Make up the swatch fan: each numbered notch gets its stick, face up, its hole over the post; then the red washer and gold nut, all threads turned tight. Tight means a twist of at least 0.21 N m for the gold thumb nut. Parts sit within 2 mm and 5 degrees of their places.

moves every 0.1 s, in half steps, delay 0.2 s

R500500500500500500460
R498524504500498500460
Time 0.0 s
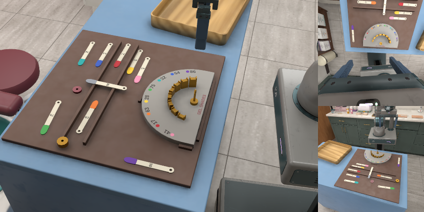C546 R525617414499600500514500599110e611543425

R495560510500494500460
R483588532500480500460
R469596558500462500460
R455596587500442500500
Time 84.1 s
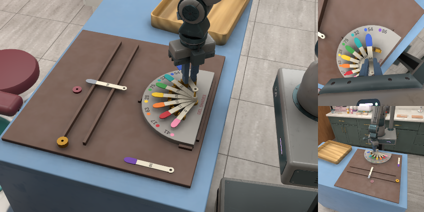C546 R524677443500600500593500536013e575551423

R500510500
R501512499
R500512500
R500510500
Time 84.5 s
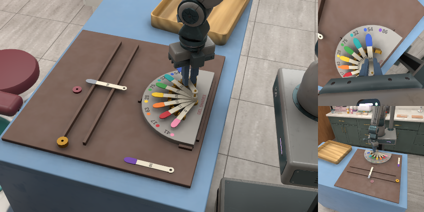C546 R524679443500600500593500536013e574552424

R500508500
R500506500
R500504500
R500504500
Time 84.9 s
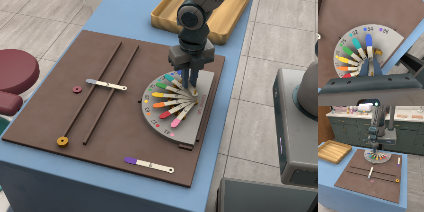C546 R524682443500600500593500536013e572553424

R500502500
hold
hold
R500500500500500500513
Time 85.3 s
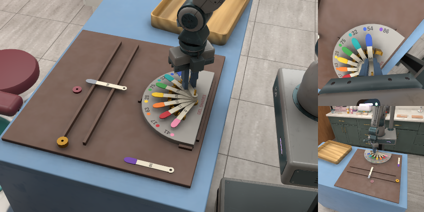C546 R524683443500600500593500536013e571553424

hold
hold
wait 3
R500490500
R500478500
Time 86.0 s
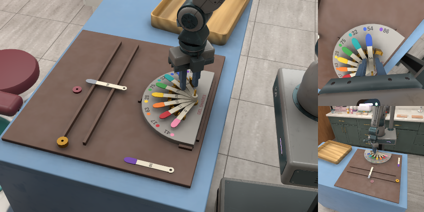C546 R524683443500600500593500536026e571553424

R500466500
R499462496500498500500
R491472478500490500500
R482486457500482500500
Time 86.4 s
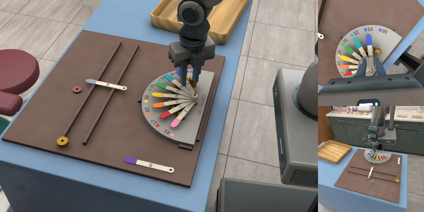C546 R524677443500600500593500536026e576551423

R469498422500468500500
R459500394500454500500
R453502375499444499500
R449500368499442499500
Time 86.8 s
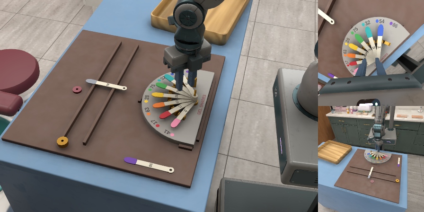C546 R519675432500600500586500551026e577551421

R446502365500440500500
R449502365499440501500
R453508375499446501500
R459516394497452500500
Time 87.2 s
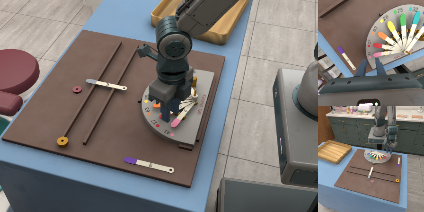C546 R509675404500600501557499582026e571554412

R471536424499466499500
R483554455500480500500
R492550480
R497532494499498501500
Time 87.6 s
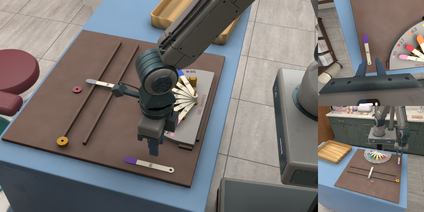C546 R502680384501600500530499595026e563560404

R500514500
hold
hold
hold
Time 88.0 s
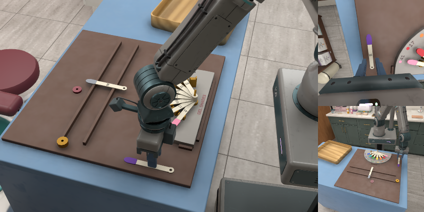C546 R501686383500600500528500596026e558564402

hold
R501506501
R501512501
R501518501500498500500
R500520500
R501522499
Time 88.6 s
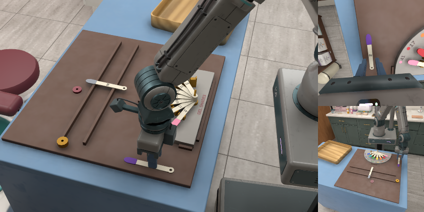C546 R501687383500600500528500596026e557565402

R501520499
R500514500
R500508500
hold
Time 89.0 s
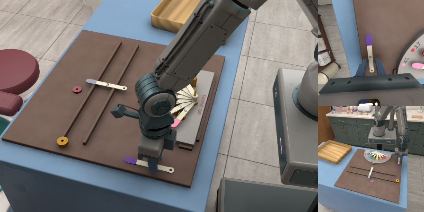C546 R501692383500600500527500596026e555567401

hold
R500500500
hold
R499500501500500500474
hold
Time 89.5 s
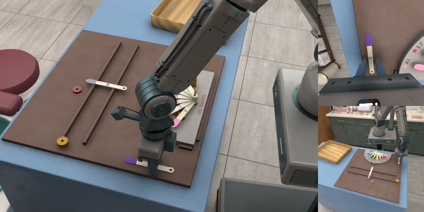C546 R501693383500600500527500596026e555567401

hold
hold
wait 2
R500490500
R500478500
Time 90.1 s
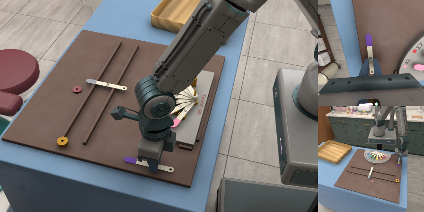C546 R501693383500600500527500596013e555567401

R500450500
R501428501
R504420510500506500500
R510432523500514500500
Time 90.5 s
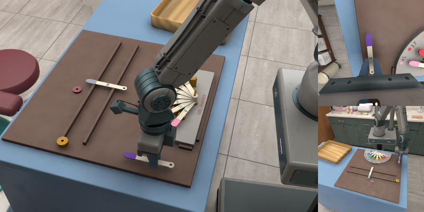C546 R501684383500600500527500596013e560563403

R519458550500528500500
R532482579501544499500
R542494605501560499500
R549498621500570500500
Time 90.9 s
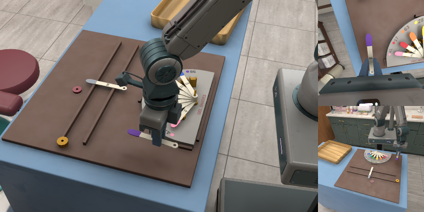C546 R504674390500600500541500591013e566558406

R553498628500574500500
R554500630500574500500
R553500628501574499500
R553500625501574499500
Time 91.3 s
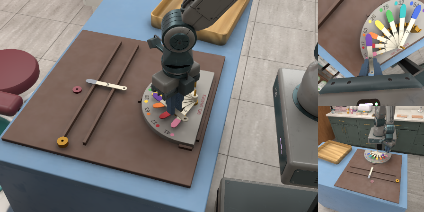C546 R514674415500600499579501561013e574553414

R546498615503566500500
R540500599503556500500
R527504568501538499500
R517508539500522500500
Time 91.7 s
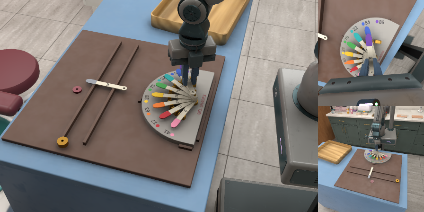C546 R524674440500600500599500515013e579550421

R506508516500510500500
R501506504
R500504500
hold
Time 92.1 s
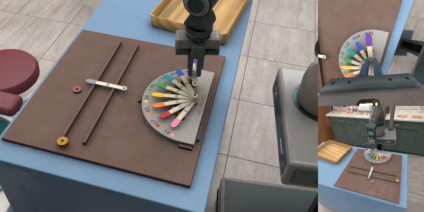C546 R527675447500600500600500500013e579550424

R500500500
hold
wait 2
R500500497
R500502494
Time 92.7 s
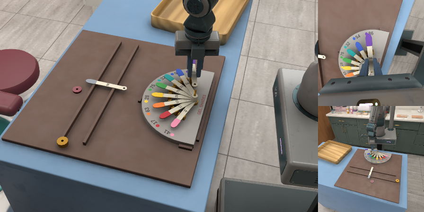C546 R527676447500600500600500500013e578550424

R500502492
R502502490
R500502489
R500502489
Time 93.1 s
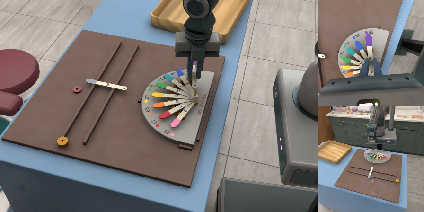C546 R527676446500600500600500500013e578550424

R500502492
hold
R501502499
R500506500
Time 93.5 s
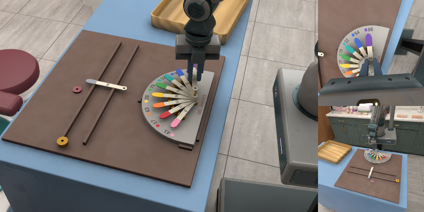C546 R527676444500600500600500500013e578550423

R500508500
R500508500
R500508500
R500512500
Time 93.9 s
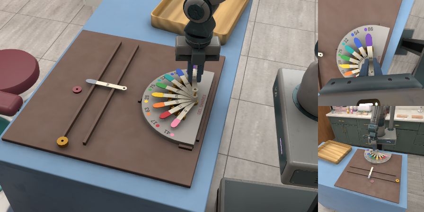C546 R527677444500600499600500500013e577550423

R500512500
R500512500
R500510500
R500508500
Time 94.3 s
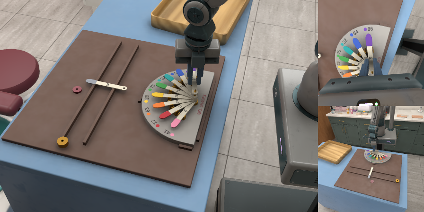C546 R527680444500600500600500500013e575551423

R500506500e492504491
R500504500e493504490
R500504500e496502496
Re499500501
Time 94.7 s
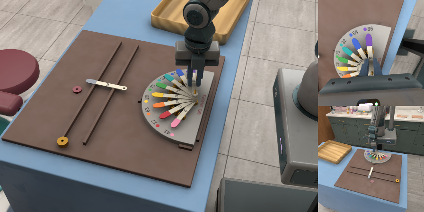C546 R527681444500600500600500500013e574552422

R500502500
hold
hold
R500500500500500500513
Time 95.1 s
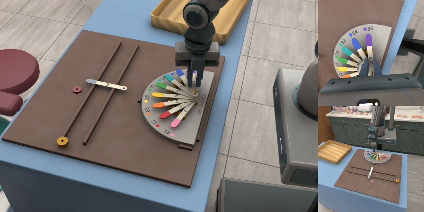C546 R527682444500600500600500500013e573552422

hold
hold
hold
hold
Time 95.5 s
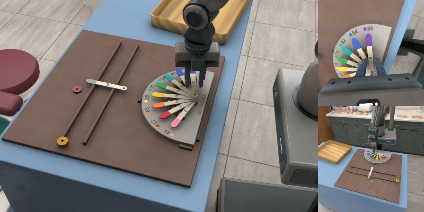C546 R527682444500600500600500500026e573552422

hold
R500490500
R499478501500500500513
R499468501
R494466500500498500500
R476476500500488500500
R449492504500474500500
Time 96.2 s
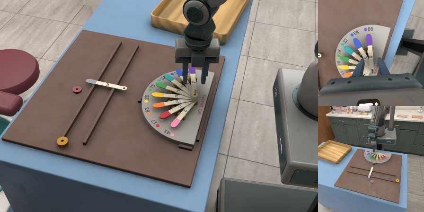C546 R527678444500600500600500500039e576551422

R411500506500456500500
R382502508500442500500
R362502510500432500500
R354502510500426500500
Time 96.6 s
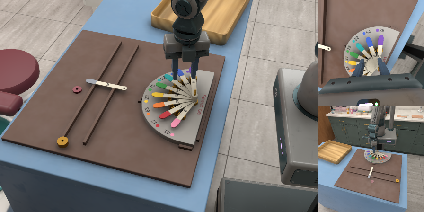C546 R517675444500600500598500518039e572552422

R351502510500424500500
R351502510499426501500
R352502511499426501500
R354504510499426501500
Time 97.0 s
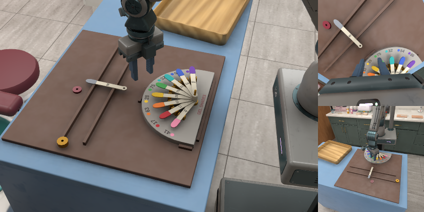C546 R488675446500600500577499564039e554564425

R364508509499430501500
R379514508499440501500
R412534508500456503500
R447554505501474501500
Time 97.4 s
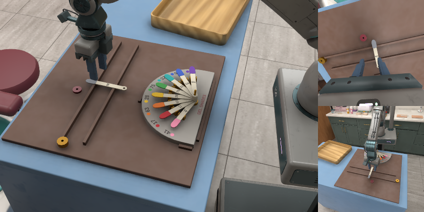C546 R458675448501600500535500594039e536582432

R476550500501488501500
R492534500
R500514500
hold
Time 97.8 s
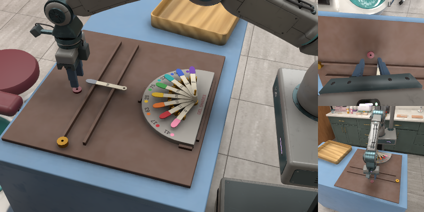C546 R445684449501600500513500599039e527598435

R500500500
hold
hold
R500504500
R499512501
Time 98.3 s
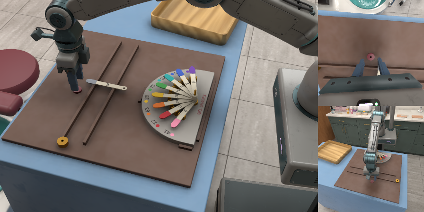C546 R445686449500600500513500599039e527598435

R497518500
R496520501
R497520500
R497518500
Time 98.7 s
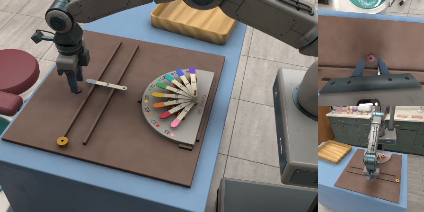C546 R445689449500600500513500599039e526600435

R499514501
R500508500
hold
hold
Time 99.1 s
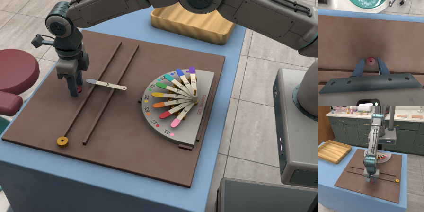C546 R444692449500600500513500599039e525602436

hold
R500500500500500500461
hold
hold
hold
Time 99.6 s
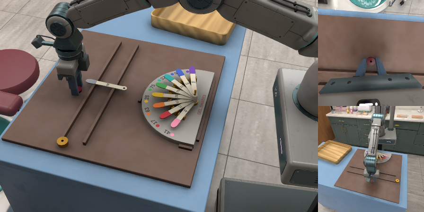C546 R444692449500600500513500599023e525602436

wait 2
R500492500
R500478500
R500450500
R501428501
R510422499500496500500
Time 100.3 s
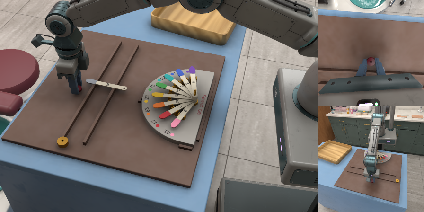C546 R444690449500600500513500599023e525602435

R523434495499492499500
R551458488499484499500
R580480483500476500500
R610492475500468500500
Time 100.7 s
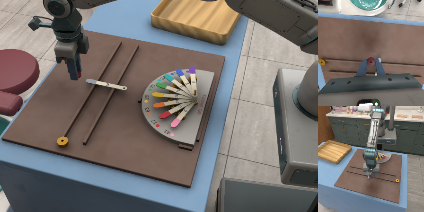C546 R446676448500600500510500599023e529593435

R626496471499462499500
R634498469499460499500
R636498470499460499500
R637498469499460499500
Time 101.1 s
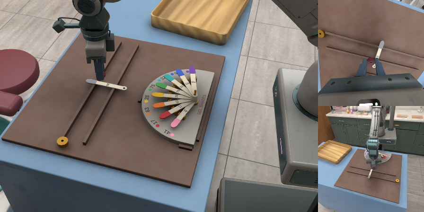C546 R467674444499600500489500599023e543574434

R636498470500458497500
R636500470500458497500
R634500471500460500500
R621498472499464499500
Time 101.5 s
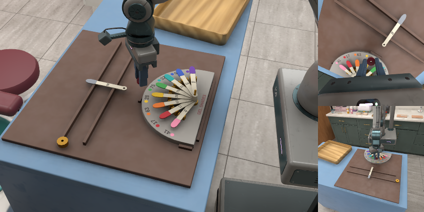C546 R495674438500600500461500592023e561559433

R601498477499470499500
R569504486500480497500
R541508492500488497500
R516508496
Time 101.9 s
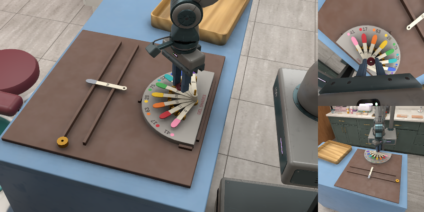C546 R520674432499600500439500579023e578550431

R504508499500498500500
hold
hold
hold
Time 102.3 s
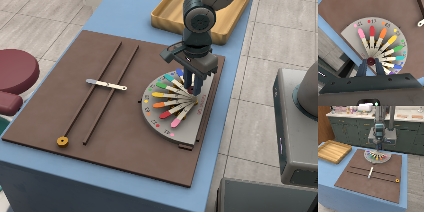C546 R525675431500600500434500575023e580549431

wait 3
R501500501
R503500503
R507500507
R508500509
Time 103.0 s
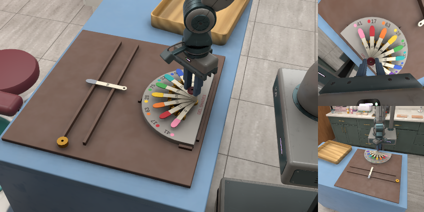C546 R525676431500600500434500575023e580549431

R508500509
R508500509
R507500507
R505500506
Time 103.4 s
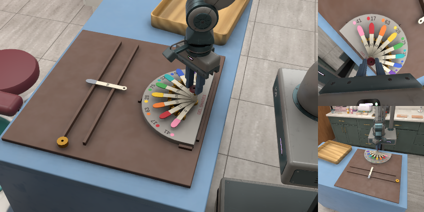C546 R527676433500600500434500575023e581549431

R503502503
R501504501
R500506500
R500508500
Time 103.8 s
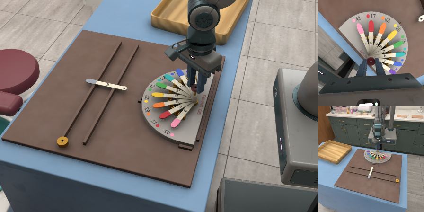C546 R528676434500600500434500575023e581549431

R500508500
R500510500
R500510500
R500512500
